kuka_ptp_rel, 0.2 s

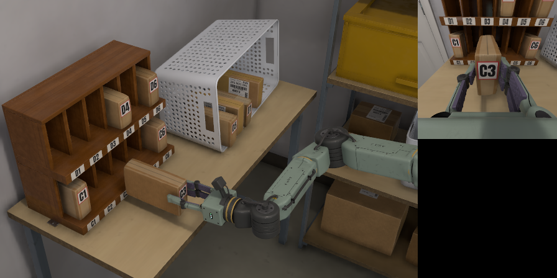R joints 20 74 -94 111 -9 -91 -92, 836 273 101, 99 0 -13, 0 -100 0, 42. Torso joints 610. Base. Camera 229 1133 1037, 42 -69 -59, -85 -52 1

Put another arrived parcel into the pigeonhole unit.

PTP_REL {A1 -0.25, A2 -0.02, A3 0.21, A4 -1.12, A5 -0.07, A6 0.67, A7 0.26}
GRIP(32.8)
